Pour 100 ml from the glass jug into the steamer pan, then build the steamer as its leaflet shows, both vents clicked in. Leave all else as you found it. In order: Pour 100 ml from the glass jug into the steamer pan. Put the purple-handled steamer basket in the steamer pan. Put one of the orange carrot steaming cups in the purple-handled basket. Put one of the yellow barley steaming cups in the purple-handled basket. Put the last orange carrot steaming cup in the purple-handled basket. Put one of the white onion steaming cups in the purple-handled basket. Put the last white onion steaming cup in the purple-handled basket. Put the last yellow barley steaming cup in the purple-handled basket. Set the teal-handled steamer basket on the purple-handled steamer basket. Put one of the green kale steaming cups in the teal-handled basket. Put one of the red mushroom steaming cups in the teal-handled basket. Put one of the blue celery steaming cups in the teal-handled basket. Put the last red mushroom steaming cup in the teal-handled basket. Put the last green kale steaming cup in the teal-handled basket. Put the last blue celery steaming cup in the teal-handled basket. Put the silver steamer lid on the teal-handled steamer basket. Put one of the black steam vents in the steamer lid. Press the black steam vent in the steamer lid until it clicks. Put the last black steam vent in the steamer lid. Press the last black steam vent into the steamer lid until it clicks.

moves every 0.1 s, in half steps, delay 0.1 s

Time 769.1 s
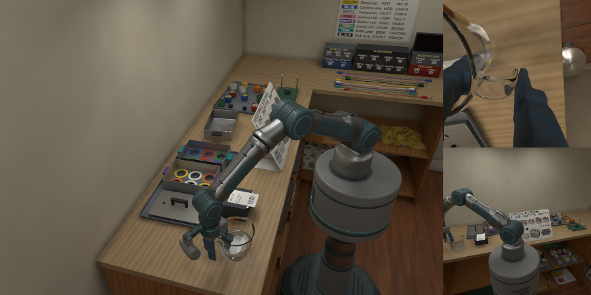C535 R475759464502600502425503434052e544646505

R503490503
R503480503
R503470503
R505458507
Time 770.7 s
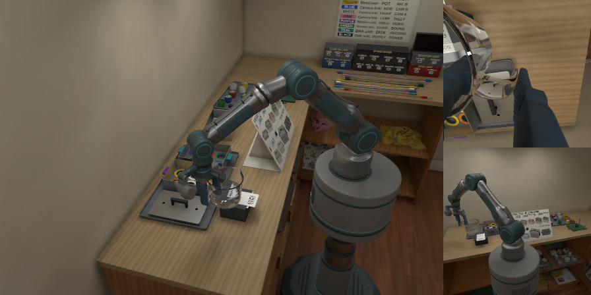C535 R469729503500600500432500427052e551624529

R492490596506496495500
R492490596507496493500
R492490594508496493500
R491490594508496493500
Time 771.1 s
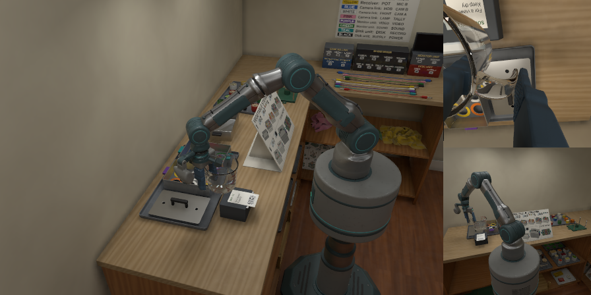C535 R466728523501600500435501424052e551622538

R492490596506494495500
R491490596506494495500
R491490594508496494500
R492490595508496494500
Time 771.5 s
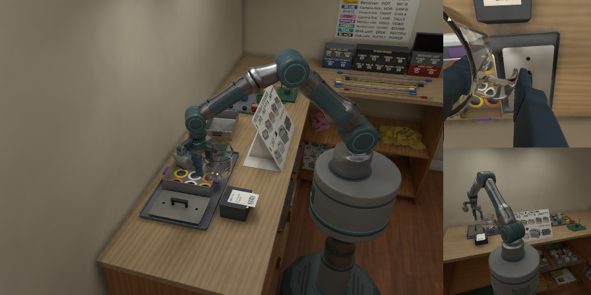C535 R463728544500600500438500421052e549621547

R492490594506496495500
R492490596506496495500
R493490595508496494500
R493490592508494494500
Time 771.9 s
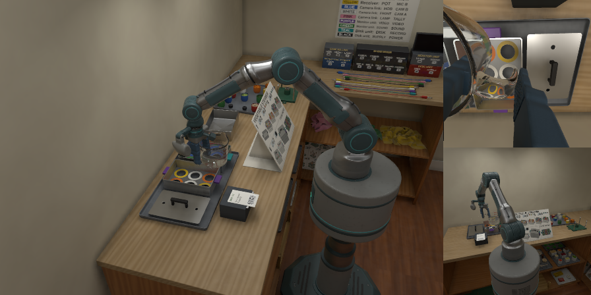C535 R461728564501600500441500419052e547623556

R492490579
R496490561507496495500
R501490533
R503490512
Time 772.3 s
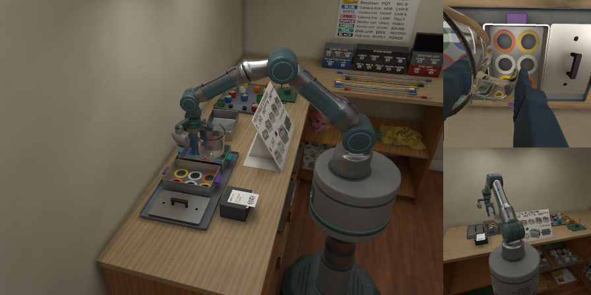C535 R459729579501600500444500417052e545626564

hold
R504490499511500495500
hold
R503490501510500493500
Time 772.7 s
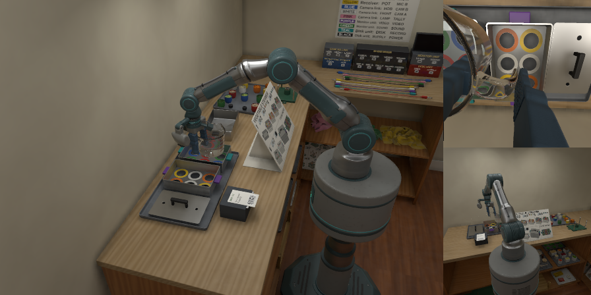C535 R459729579501600502444502417052e545626565

hold
R504490502508500494500
hold
R507490503508500494500
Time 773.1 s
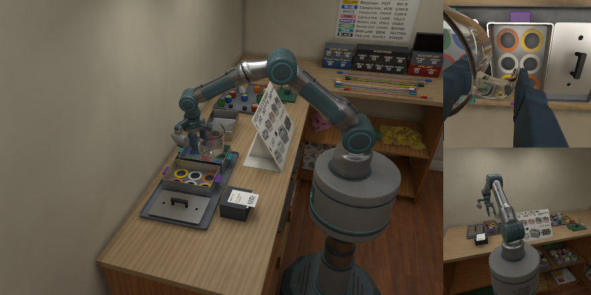C535 R458729579502600503444503417052e545627564

R506490501 B500492500
B500479501
B501464502
B501453502
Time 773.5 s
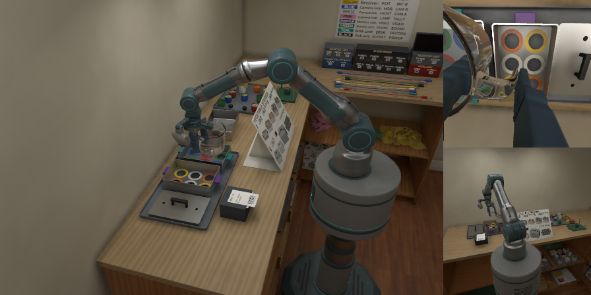C535 R460729584502600504444504417052e546627567

B501445502
B501441503
B501442503
R503492498508500495500 B501447502
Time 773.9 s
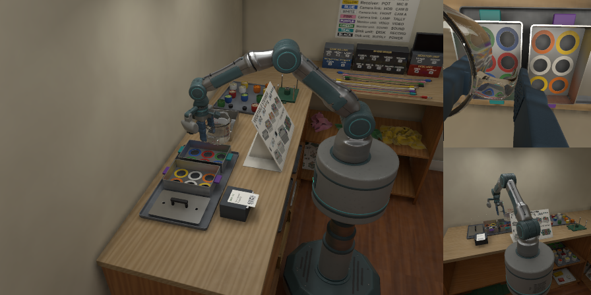C535 R468728606502600503445504417052e553627588

B501456501
R503490498 B501469501
B500485501
hold
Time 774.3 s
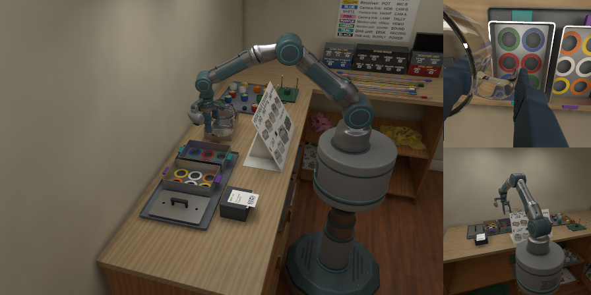C535 R473729622502600503445504417052e558627606

hold
hold
hold
hold
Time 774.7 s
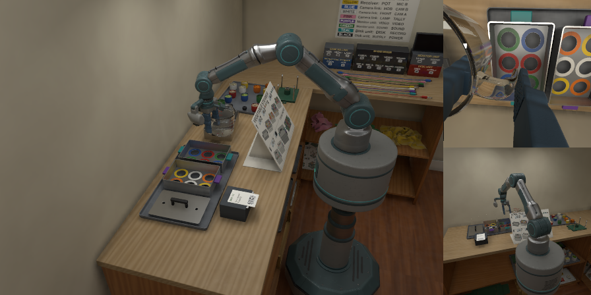C535 R473729620503600504445505417052e558627606

hold
hold
R500494529507498496500
R495500558507496496500
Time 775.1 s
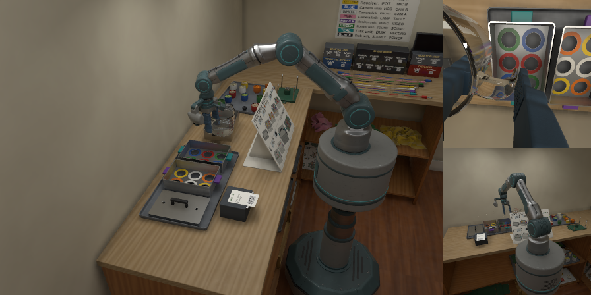C535 R473729621503600504445504417052e559627606

R493504581507494496500
R491504584507496496500
R493502584507496496500
R494502583507496496500
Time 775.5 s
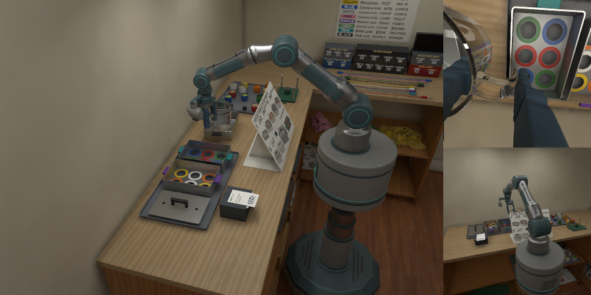C535 R470731637502600503448504414052e556632614

R493502583507496496500
R493502580509496495500
R493502566510496497500
R497498548508496498500
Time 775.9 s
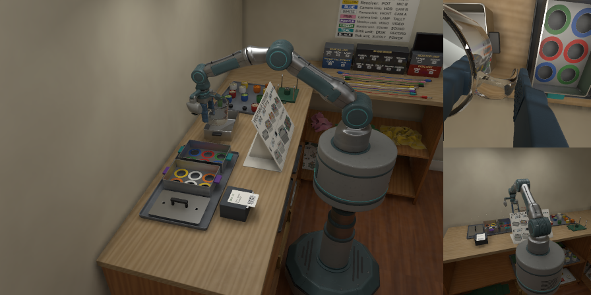C535 R468734655503600503452504413052e553639623

R500494525
hold
hold
hold
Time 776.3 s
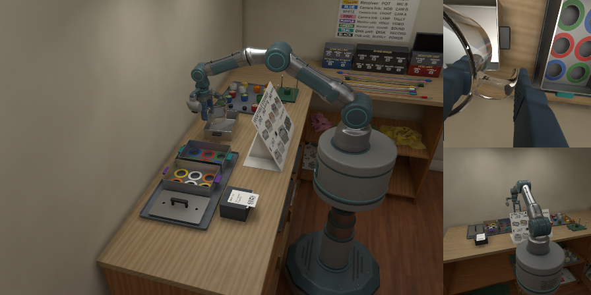C535 R467735660502600503453503412052e552642626

R504488500
hold
R505488502
hold
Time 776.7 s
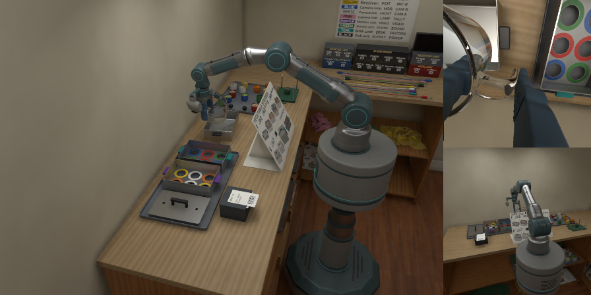C535 R467735660502600503453503412052e552642626

hold
hold
hold
hold
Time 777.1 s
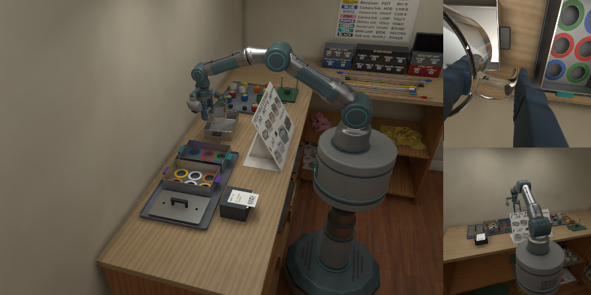C535 R467735660502600503453503412052e552642626

hold
hold
hold
R506476494498502501500
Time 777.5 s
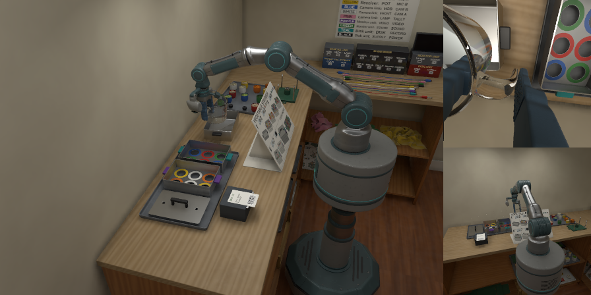C535 R467735660502600503453503412052e552642626

R506462490489502506500
R507456492487502509500
R504458495486502508500
R504460498486502508500
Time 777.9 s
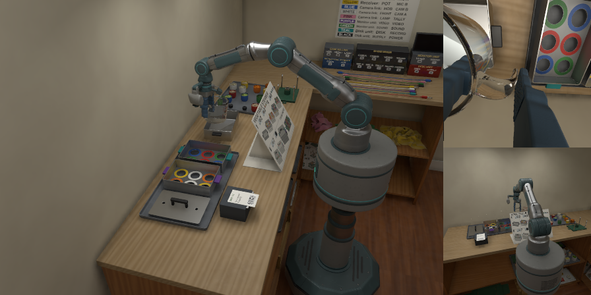C535 R467729658493599490452488413052e555638628

R503460501486500508500
R506462503486498508500
R507464505483500507500
R508466507484500509500
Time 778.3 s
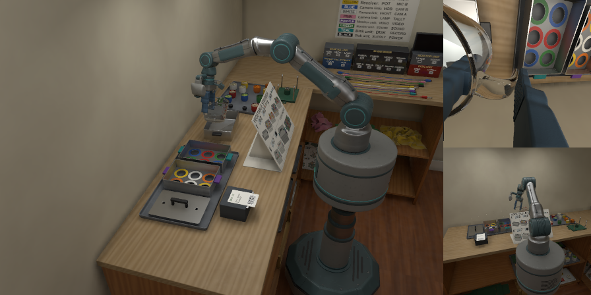C535 R467723658485595473454469417052e559636633

R509468509484500509500
R512468509484500509500
R511470512486500508500
R512472514484500509500
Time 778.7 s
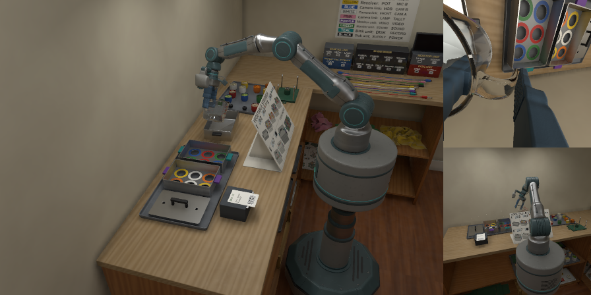C535 R468718660476587457458451424052e563636639

R512476514484500509500
R514478517483500507500
R514478517483500507500
R515480519484500509500
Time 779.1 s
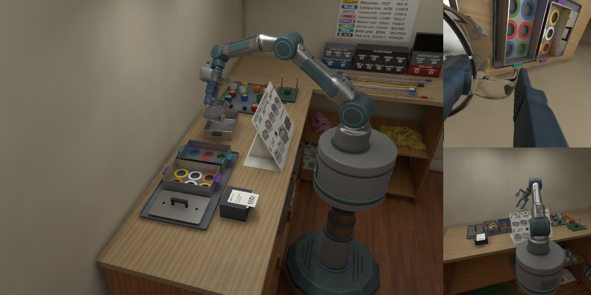C535 R470715664469576444463436433052e565638645

R514484517486500508500
R510488510493500504500
hold
hold
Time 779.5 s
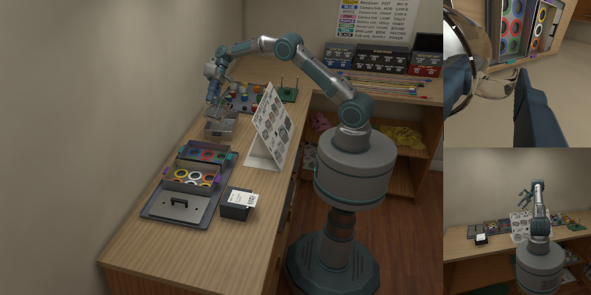C535 R472713667464567436467426441052e566641651

R504492495502500499500
hold
hold
hold
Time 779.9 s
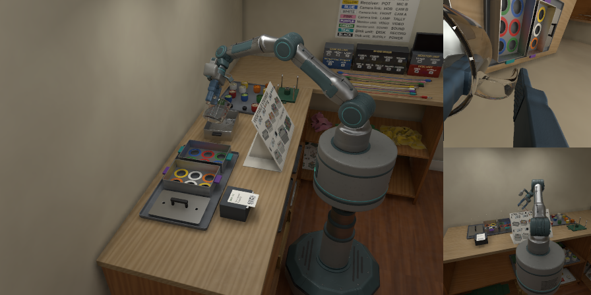C535 R472713667464567435467426442052e567641651

hold
R503492496502500499500
R502494495
hold
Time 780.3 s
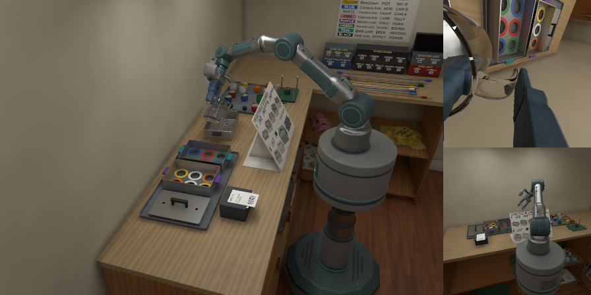C535 R472713667464566435468425442052e567641651

hold
hold
hold
hold
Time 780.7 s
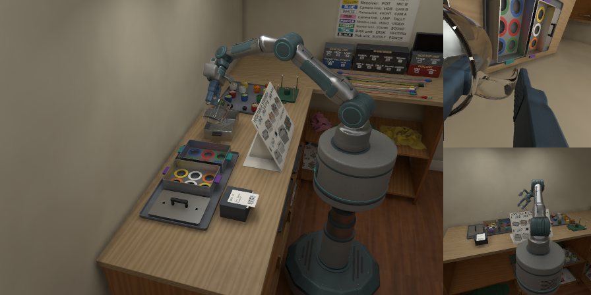C535 R472713666464566435468425442052e566641651

hold
hold
hold
hold
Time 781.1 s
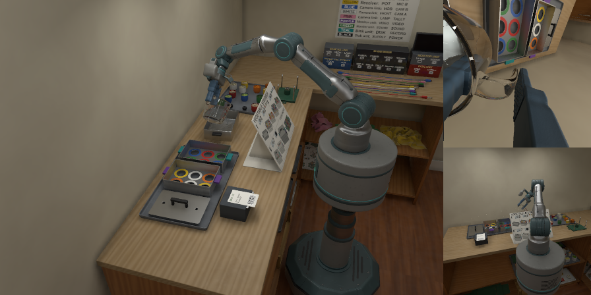C535 R472713666464567435468425442052e566641651

R503494496505500497500
R498496488514500492500
R491500480524500489500
R490502474529500486500
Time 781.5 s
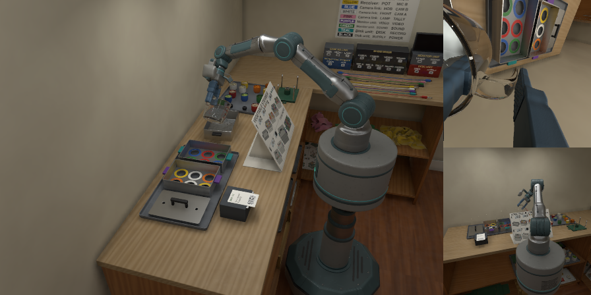C535 R471714665466571439465430438052e566641650

R491506475528500485500
R494510481528500485500
R494512485529500486500
R496514484529500486500
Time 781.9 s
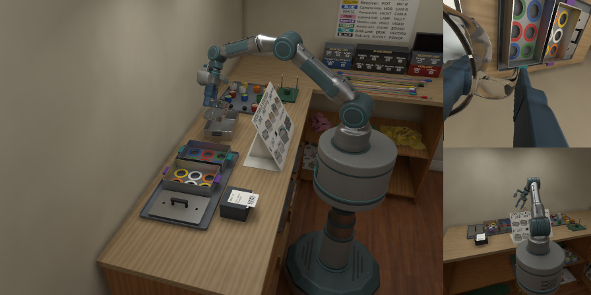C535 R469717661474585454458447426052e563637642

R497516486530500484500
R498518488530500484500
R497518490530498484500
R502520495531498485500
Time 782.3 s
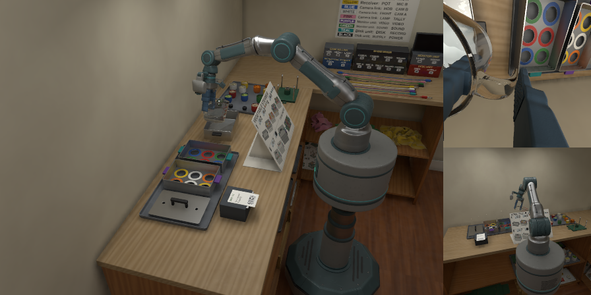C535 R467723658484594471454467418052e560636635

R501522497531500485500
R504524498530500484500
R505526502532500483500
R506526503530500484500
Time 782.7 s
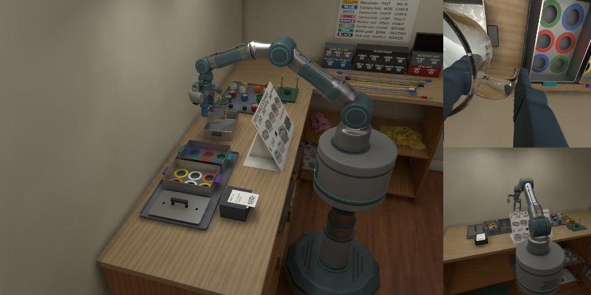C535 R467730658495599490451488413052e556638629

R507522505526500486500
R506510503
R504496503510498497500
hold
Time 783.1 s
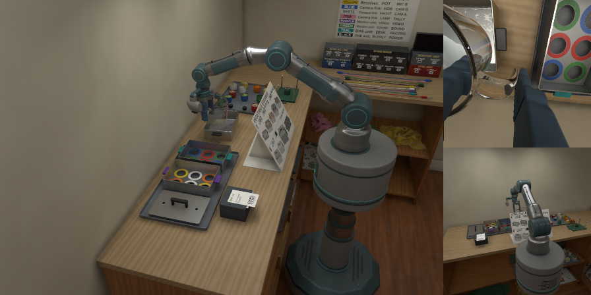C535 R467735658501600501451501413052e552641626

R504488500509500495500
hold
R504492498
hold
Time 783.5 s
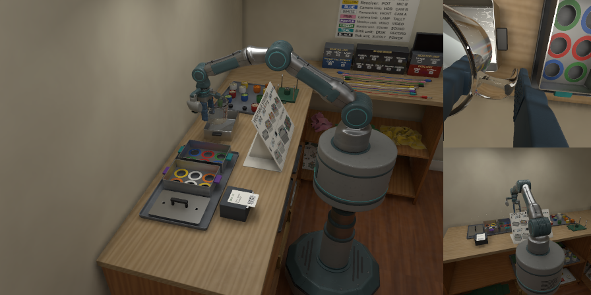C535 R467735658501600502451502413052e552641626

hold
hold
R504490500
hold
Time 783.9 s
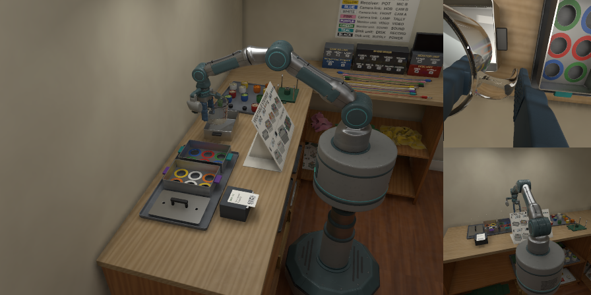C535 R467735658501600502451502413052e553641626

hold
hold
R509484463507504496500
R514476426507510496500
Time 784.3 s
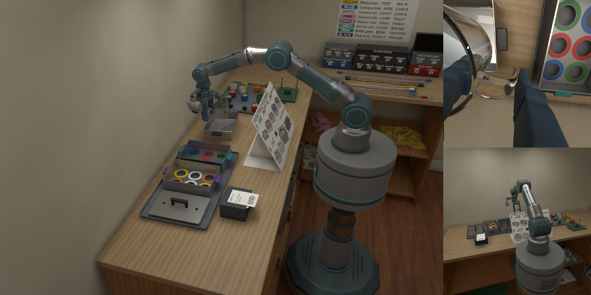C535 R467735658501600502451502413052e553641626

R518468402509512495500
R517468401509510495500
R515472400507510496500
R517476402507512496500
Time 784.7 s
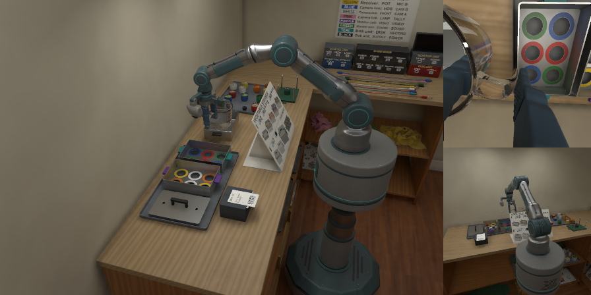C535 R470731638501600503443503418052e556633616

R516480408507510495500
R516484421506508495500
R510488454505504494500
R506490485
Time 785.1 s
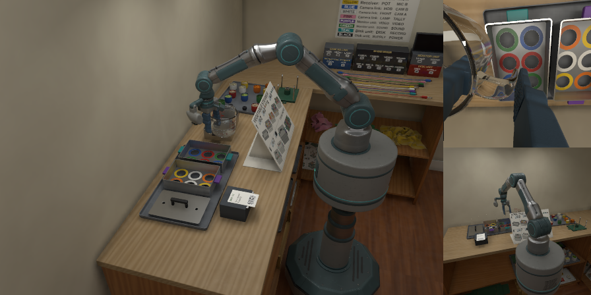C535 R473728619502600503437504423052e559627607

hold
hold
R505490503508500494500
hold
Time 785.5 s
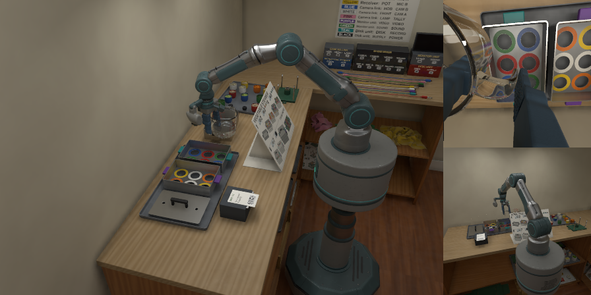C535 R473729619502600502437503423052e559627606

B500504500
R504492502506500495500 B500515500
R504490499 B500530500
B501543500
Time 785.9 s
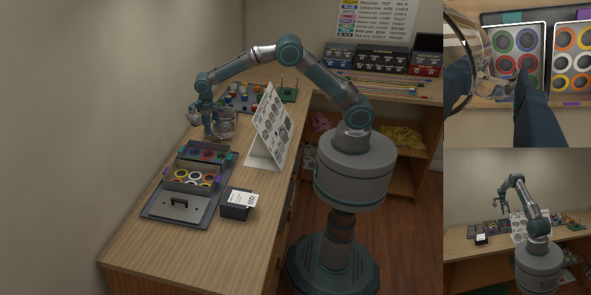C535 R472729616503600503437504423052e557627603

B501552501
B500556501
B500554501
B501546501
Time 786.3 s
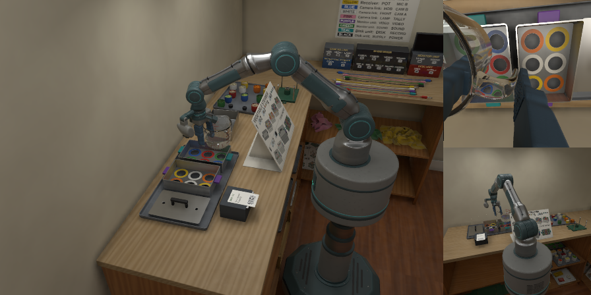C535 R464729593503600504437505423052e550627583

R507490505506500495500 B501534501
B500518500
R506490508
hold
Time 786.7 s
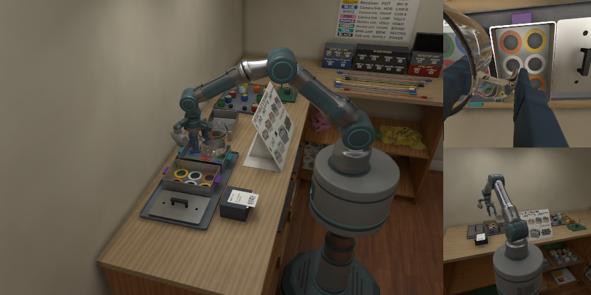C535 R460729581504600504437505423052e546627569

hold
hold
hold
hold
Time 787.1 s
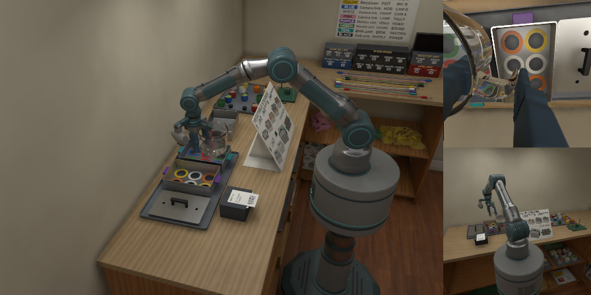C535 R460729582504600504437505423052e546628569

hold
R508490465506502495500
R514492428
R517492404506504495500
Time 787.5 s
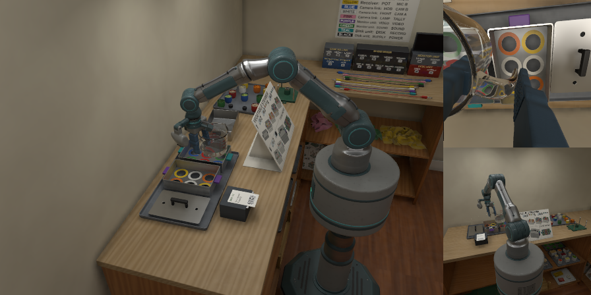C535 R460729577504600503436505423052e546627568

R518492402
R518492404506502495500
R517492403505502496500
R518492405505504496500
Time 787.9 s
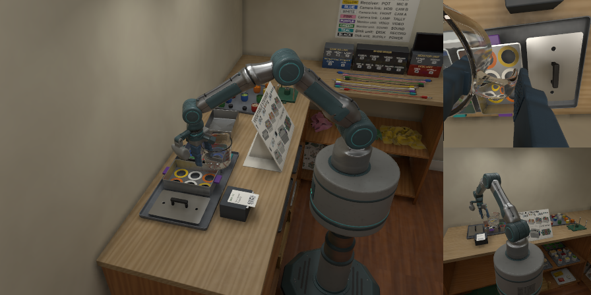C535 R463729556504600504434505425052e548625558

R519492403
R518492403506502495500
R517492403504502496500
R518492405504504496500
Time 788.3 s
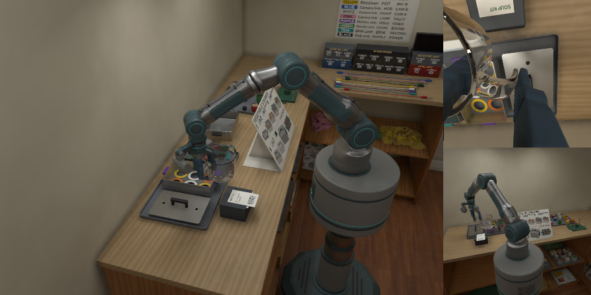C535 R466729535503600504432505427052e549624548

R519492406
R518492406506502494500
R517492406504502496500
R518492404504504496500
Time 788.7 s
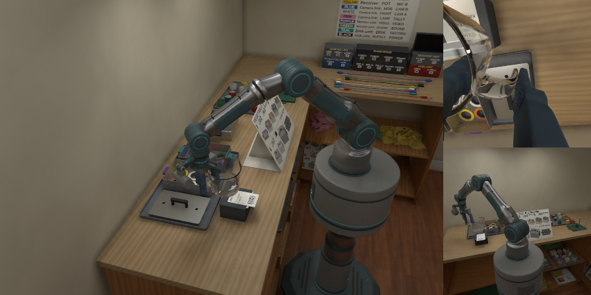C535 R469729513503600504430505429052e550626538

R519494405504504496500
R518498405
R519504406504502496500
R518516409504504496500
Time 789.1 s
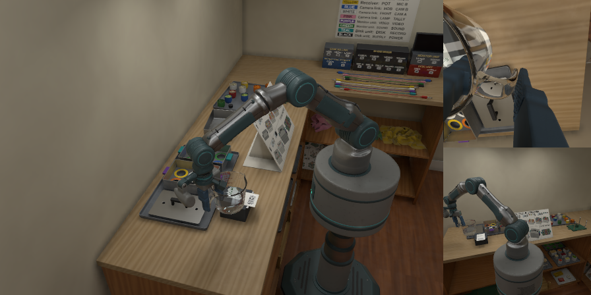C535 R472731492503600504428505431052e550630528

R516526413504504496500
R516538419504502496500
R515546424504502496500
R514548437504502496500
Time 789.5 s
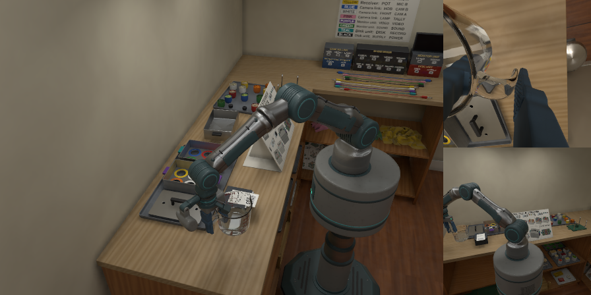C535 R474739473503600503426504433052e549638518

R512540454504502496500
R509518478
hold
R506488505
